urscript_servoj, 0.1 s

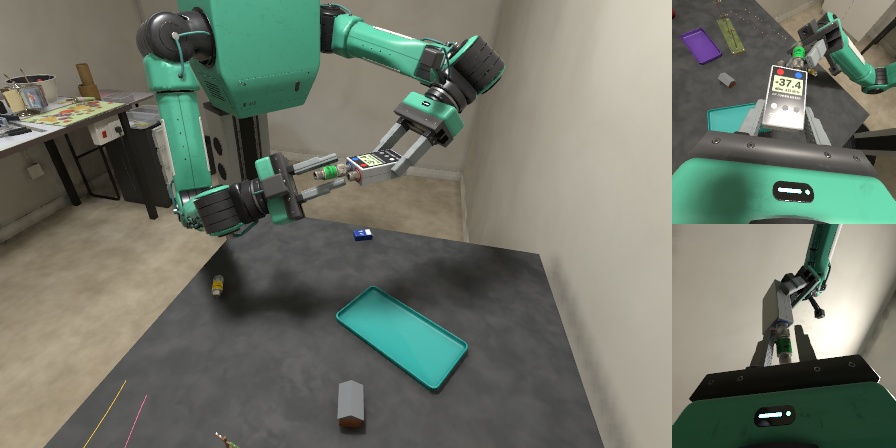R joints 15 7 12 105 100 -59 -14, 633 -215 282, 56 76 33, -66 16 74, 31. L joints 81 9 -71 63 -67 72 -56, 675 -129 290, -19 -72 -67, -97 25 0, 55. Torso joints 643. Camera 1036 -575 538, -62 56 -56, 66 75 1
servoj([0.2571, 0.1251, 0.2140, 1.8265, 1.7451, -1.0324, -0.2496]) # right
rq_move(183) # right
servoj([1.4110, 0.1518, -1.2374, 1.0926, -1.1771, 1.2650, -0.9806]) # left
rq_move(128) # left
set_torso([0.643])

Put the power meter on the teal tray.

servoj([0.2087, 0.0164, 0.2385, 1.8626, 1.7305, -0.9276, -0.3183]) # right
servoj([1.4094, 0.1531, -1.2349, 1.0932, -1.1747, 1.2638, -0.9821]) # left
rq_move(151) # left
